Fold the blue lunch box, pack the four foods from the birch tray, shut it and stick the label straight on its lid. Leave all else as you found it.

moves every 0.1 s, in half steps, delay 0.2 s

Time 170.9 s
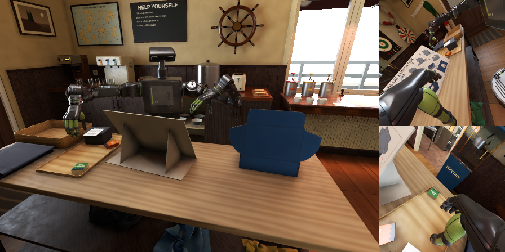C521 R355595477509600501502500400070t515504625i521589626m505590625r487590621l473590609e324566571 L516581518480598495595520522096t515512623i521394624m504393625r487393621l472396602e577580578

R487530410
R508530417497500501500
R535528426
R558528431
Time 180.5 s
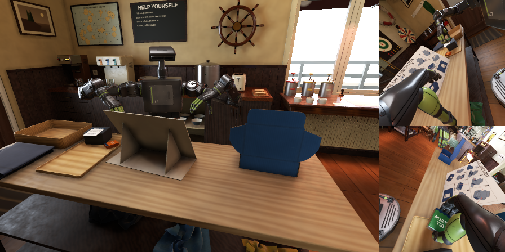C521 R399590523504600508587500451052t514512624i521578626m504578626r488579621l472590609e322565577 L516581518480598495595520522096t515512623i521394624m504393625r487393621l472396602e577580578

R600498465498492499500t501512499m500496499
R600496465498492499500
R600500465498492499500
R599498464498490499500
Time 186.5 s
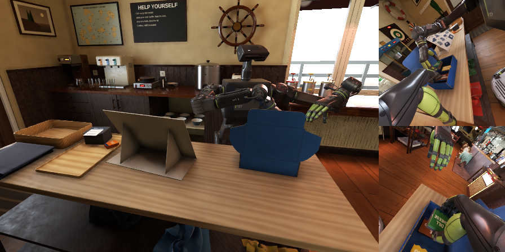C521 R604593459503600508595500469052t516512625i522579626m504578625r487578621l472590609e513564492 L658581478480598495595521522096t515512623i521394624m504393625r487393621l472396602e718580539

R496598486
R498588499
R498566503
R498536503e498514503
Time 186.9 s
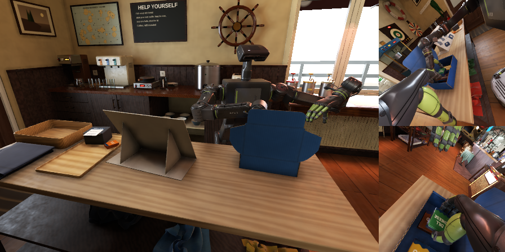C521 R603611455503600509595500469052t516512625i522579626m504578625r487578621l472590609e513575493 L657581478480598495595520522096t515512623i521394624m504393625r487393621l472396602e718580539

R496514502
hold
hold
Rt499512499
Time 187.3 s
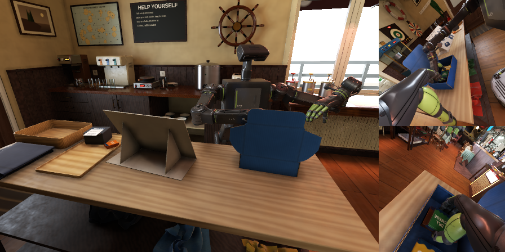C521 R603616456503600508595500469053t516511625i522579626m504579625r487578621l472590609e512577494 L657581478480598495595520523096t515512623i521394624m504393625r487393621l472396602e718580539

Rt499507500i500497500m500498500
Rt500501500i500499500m500499500r500499500
Rt500498500i500502500m500502500r500502500l500502499
R499500502t500496500i500504500m500504500r500504500l500504499
Rt500496500i500505500m500505500r500505500
Ri500505500m500505500r500505500l500501500
Rt500499500r500504500l500496501
Rt500501500i499501500
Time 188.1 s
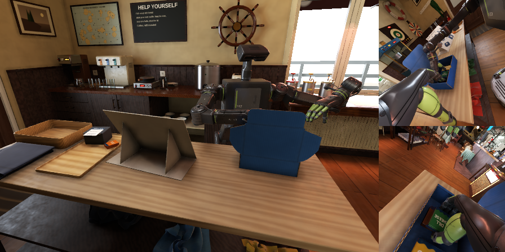C521 R603617456502600508595500469062t516507625i522584626m504584625r487583621l472593608e512577494 L657581478480598495595520522096t515512623i521394624m504393625r487393621l472396602e718580539

Rl499499500
Rt499501500l499503499
Rl499503499
hold
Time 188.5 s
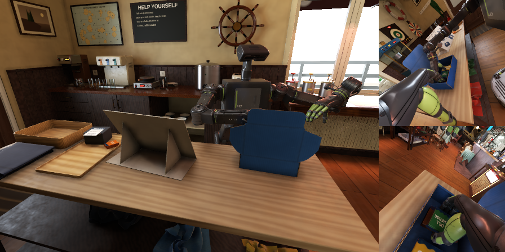C521 R603617456503600508595500469062t515508625i521585626m504585625r487585621l473586610e512577494 L657581478480598495595520522096t515512623i521394624m504393625r487393621l472396602e718580539

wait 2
R497468501t500498500i500502500m500502500r500502500l500504499
R497436501
R494414503r500502500
R481414510
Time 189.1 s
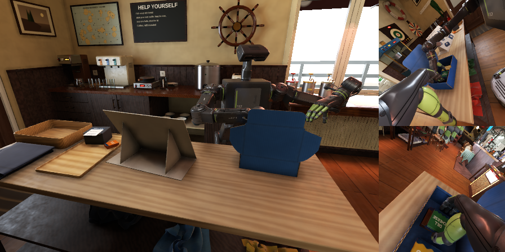C521 R603610455503600508595500469065t515507625i521586626m504587625r487587621l473588610e512574493 L657581478480598495595520522096t515512623i521394624m504393625r487393621l472396602e718580539

R447440520497502501500
R413470531495506501500e418482531
R397484536494508503500
R396488537494506503500
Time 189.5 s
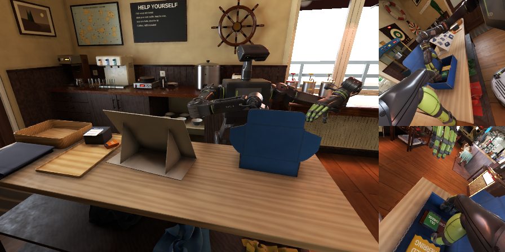C521 R590597460502600505594500466066t515506625i521587626m504587625r487588621l473589609e502568497 L657581478480598495595521523096t515512623i521394624m504393625r487393621l472396602e718580539

R400488538494506503500
R400488538494506503500
R400486535496506502500
R397488536496508502500
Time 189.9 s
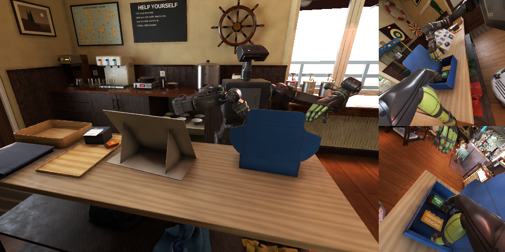C521 R568595468500600499592500462066t515506625i521587626m504587625r487588621l473589609e483567509 L657581478480598495595521523096t515512623i521394624m504393625r487393621l472396602e718580539

R397486536494508503500e433488581
R399486537494506503500e439484587
R399486537495506504500
R400488535495506504500
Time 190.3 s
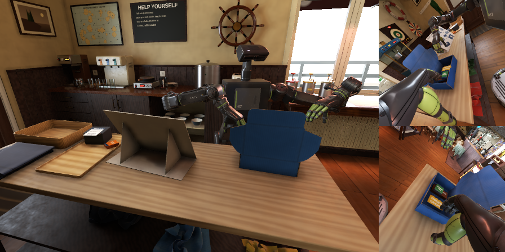C521 R548592474498600495590500457066t515506625i521587626m504587625r487588621l473589609e468566527 L657581478480598495595521522096t515512623i521394624m504393625r487393621l472396602e718580539

R400488535494506503500
R407488534494506503500
R442492520
R482496508
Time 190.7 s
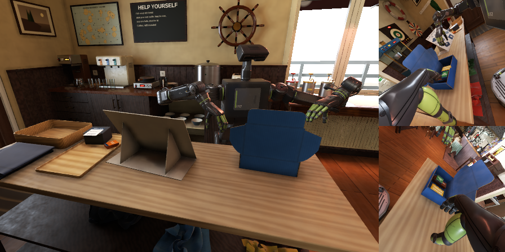C521 R527590481496599490588499453066t515506625i521587626m504587625r487588621l473589609e459564549 L657581478480598495595520522096t515512623i521394624m504393625r487393621l472396602e718580539

hold
hold
hold
R500498500500502500500
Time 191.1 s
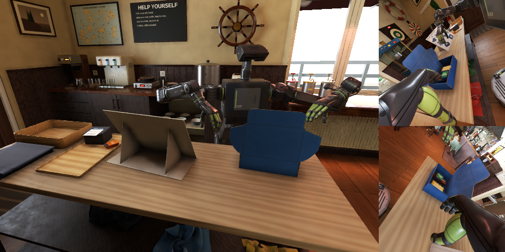C521 R524590482495599490588500453066t515506625i521587626m504587625r487588621l473589609e458563552 L657581478480598495595520523096t515512623i521394624m504393625r487393621l472396602e718580539

hold
B500497499
B498491498
B496482496
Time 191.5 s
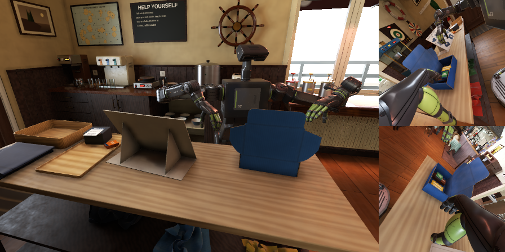C521 R524589482495599491588500452066t515506625i521587626m504587625r487588621l473589609e458563551 L657581478480598495595521522096t515512623i521394624m504393625r487393621l472396602e718580538

B494472494
B493464492
B491457491
B489451489
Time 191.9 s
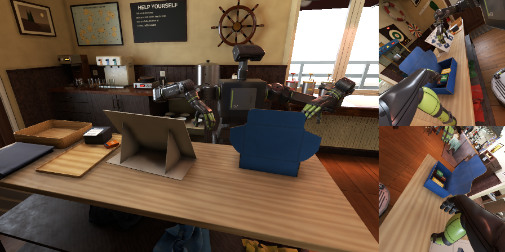C521 R512589486495599491587500451066t515506625i521587626m504587625r487588621l473589609e447563557 L644581480480598495596521521096t515512623i521394624m504393625r487393621l472396602e706580539

B488446488
B487442487
B487438486
R498500503 B486435485
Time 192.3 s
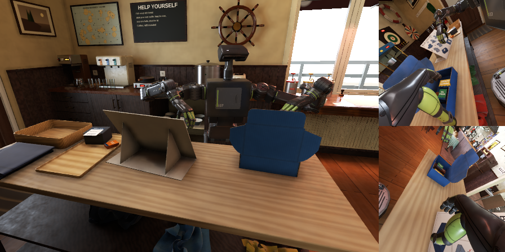C521 R485589494495599491585500448066t515506625i521587626m504587625r487588621l473589609e423563567 L618581483480598496596521517096t515512623i521394624m504393625r487393621l472396602e682580540

B485433485
B485432485
B485433485
B486435485
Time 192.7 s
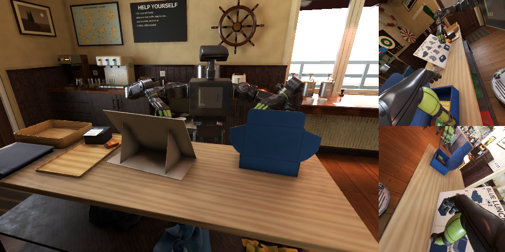C521 R448590508494599491582500443066t515506625i521587626m504587625r487588621l473589609e394563582 L580581490480598497597520512096t515512623i521394624m504393625r487393621l472396602e651580543

B487438486
B487441487
B488446488
B490452489
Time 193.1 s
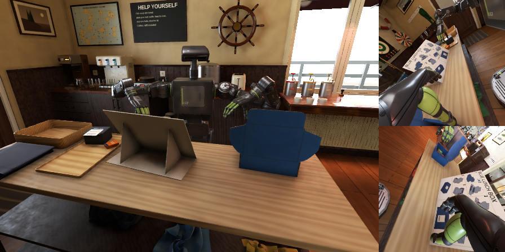C521 R419590520494599491580500440066t515506625i521587626m504587625r487588621l473589609e367563597 L550581497480598498598520508096t515512623i521394624m504393625r487393621l472396602e622580547

B491459490
B492465492
B494473494
B497481496
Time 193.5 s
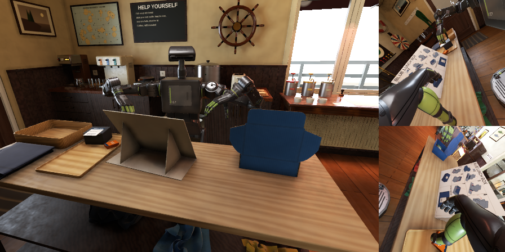C521 R402590529494599492578500438066t515506625i521587626m504587625r487588621l473589609e349563608 L532581502480598498598520506096t515512623i521394624m504393625r487393621l472396602e603580551

B498490498
hold
hold
hold
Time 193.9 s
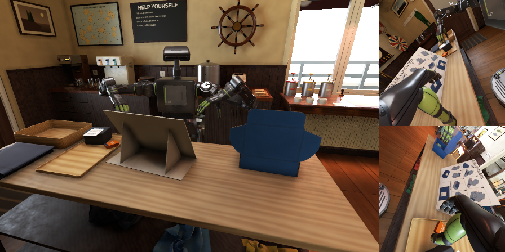C521 R396590531494599492578499437066t515506625i521587626m504587625r487588621l473589609e344563611 L526581504480598498598520505096t515512623i521394624m504393625r487393621l472396602e597580552

hold
hold
hold
hold
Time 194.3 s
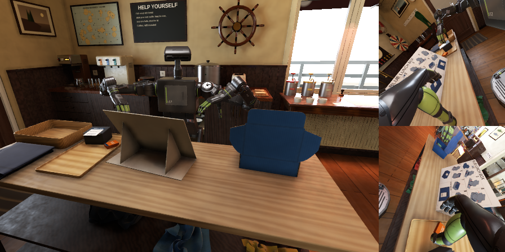C521 R397590531494599492578500437066t515506625i521587626m504587625r487588621l473589609e344563611 L527581503480598498598520505096t515512623i521394624m504393625r487393621l472396602e597580552

hold
hold
R483502469500506500500
R466506439500512500500
R459510426500512500500
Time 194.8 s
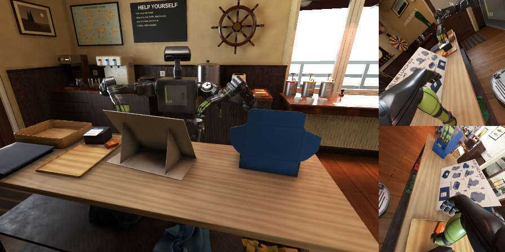C521 R395590529493599492577500436066t515506625i521587626m504587625r487588621l473589609e344564609 L527581504480598498598520505096t515512623i521394624m504393625r487393621l472396602e597580552

R461510427499512502500
R466520435499512502500
R474534441499510502500
R484552452499508502500
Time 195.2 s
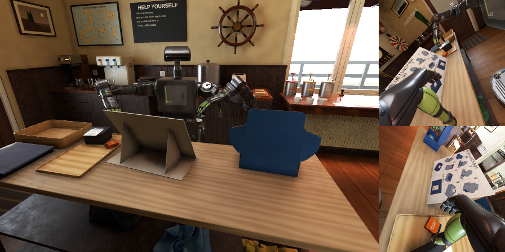C521 R388592515493599493571500430066t515506625i521587626m504587625r487588621l473589609e345566599 L526581503480598498598520505096t515512623i521394624m504393625r487393621l472396602e597580552

R494560462
R500540479498502499500
R500512496498502499500
hold
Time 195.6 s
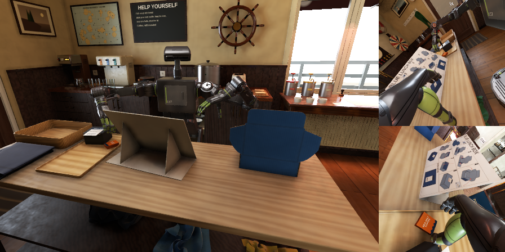C521 R385604504492599493568500427066t515506625i521587626m504587625r487588621l473589609e347570594 L527581503480598498598520505096t515512623i521394624m504393625r487393621l472396602e597580552

hold
hold
hold
hold
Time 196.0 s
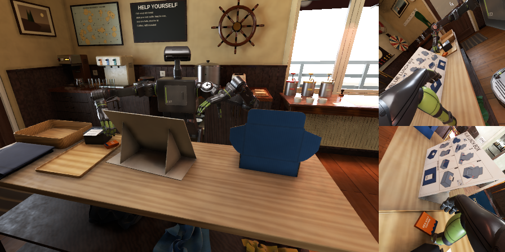C521 R385604504492599493567500426066t515506625i521587626m504587625r487588621l473589609e347570594 L527581503480598498598520505096t515512623i521394624m504393625r487393621l472396602e597580552

hold
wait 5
R498528503
R495558504500498500500e498508512
R495568504
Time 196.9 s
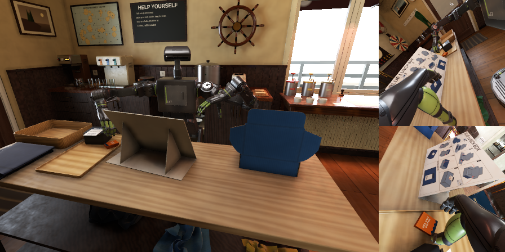C521 R384609505492599493567500426066t515506625i521587626m504587625r487588621l473589609e347571595 L527581503480598498598520505096t515512623i521394624m504393625r487393621l472396602e597580552

R498556503
R501546503
R501532503
R501516503
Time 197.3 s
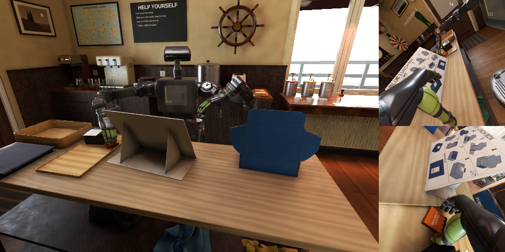C521 R384620505492599493568500427066t515506625i521587626m504587625r487588621l473589609e347573596 L526581503480598498598520505096t515512623i521394624m504393625r487393621l472396602e597580552

hold
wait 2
Rt500504500i500497500m500495500r500495500l500497500
hold
Rt500504500i500496500m500495500r500495500l500497500
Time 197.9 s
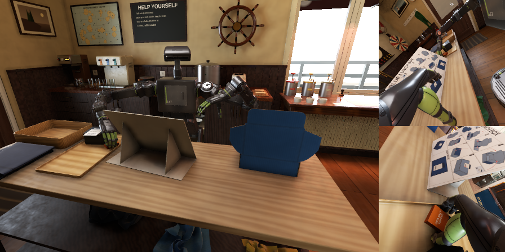C521 R384622505492599493568500427066t515506625i521587626m504587625r487588621l473589609e347574596 L527581503480598498598520505096t515512623i521394624m504393625r487393621l472396602e597580552

Rt500504500i500496500m500495500r500495500l499496500
Rt500504500i500496500m500495500r500495500l500496500
Ri500496500m500495500r500495500l500496500
Rt500504500i500495500m500495500r500495500l500496500
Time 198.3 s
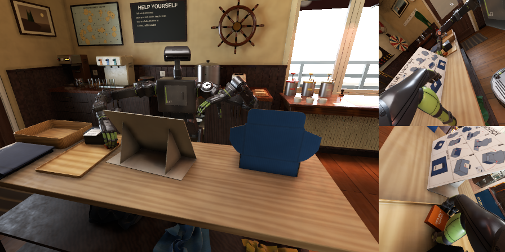C521 R384622505492599493568500427054t515512625i521581626m504580625r487580621l473583609e347574596 L527581503480598498598520505096t515512623i521394624m504393625r487393621l472396602e597580552

Rt500504500i500495500m500495500r500495500l500496500
Rt500499500i500495500m500498500r500495500l500496500
Ri500494500m500501500r500495500l500496500
Rt500503500i500498500m500499500r501500500l500494500
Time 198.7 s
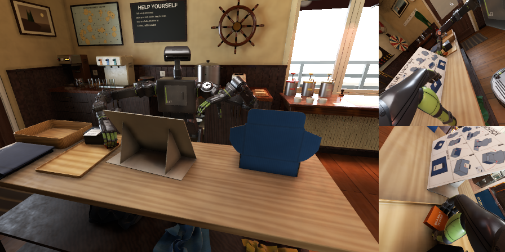C521 R384622505492599493568500427048t515514625i521577626m504576626r487575622l473579609e347574596 L527581503480598498598520505096t515512623i521394624m504393625r487393621l472396602e597580552

Rt500510499i500498499m500498499r501500500
Rt501515498i500497499m500496499r500499500
Ri500495499r500499500
Rt500513498i500493499m500495499l500498500
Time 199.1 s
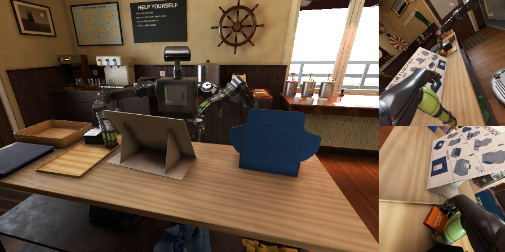C521 R384622505492599493568500427047t515514625i521575626m504575625r488574622l473573609e347574596 L527581503480598498598520505096t515512623i521394624m504393625r487393621l472396602e597580552

Rr500498499
hold
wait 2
R500468500
R500436500
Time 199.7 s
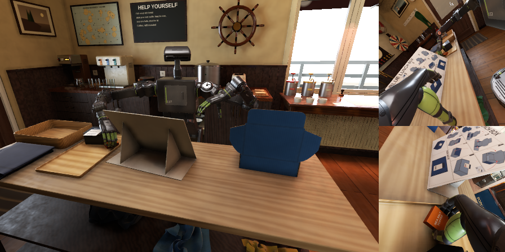C521 R384622505492599493568500427045t516515624i521575625m504575625r487574621l473571609e347574596 L527581503480598498598520505096t515512623i521394624m504393625r487393621l472396602e597580552

R502412501
R501400505
R502398524500498500500
R509410544500494500500
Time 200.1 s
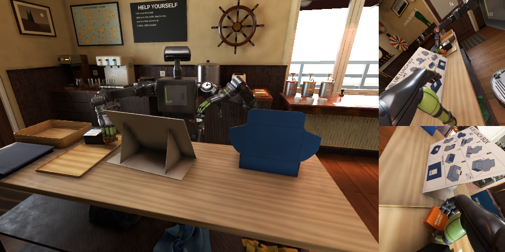C521 R384608505492599493568500427045t516515624i521575625m504575625r487574621l473571609e347570595 L527581503480598498598520505096t515512623i521394624m504393625r487393621l472396602e597580552

R531436559500486500500
R558462560500478500500
R578480540500474500500e501490489
R591490515502474501500t498512498m501496499r500499500
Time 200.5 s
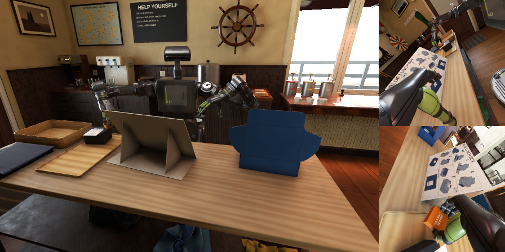C521 R391591516493599491575500434045t516515624i521575625m504575625r487574621l473571609e345566599 L526581504480598498598520505096t515512623i521394624m504393625r487393621l472396602e597580552

R597496491503474499500
R599498476501472498500
R599498471500472500500
R599498471500474500500
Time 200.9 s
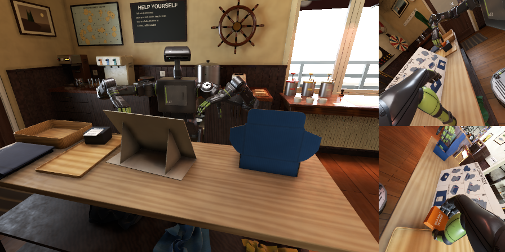C521 R408590516494599491585501448045t515515624i521575625m504575625r487575621l473571609e349566586 L527581503480598498598520505096t515512623i521394624m504393625r487393621l472396602e597580552

R599498471498474499500e545498417
R599498471498474499500
R598496473498474499500t501512499
R593496475498474499500
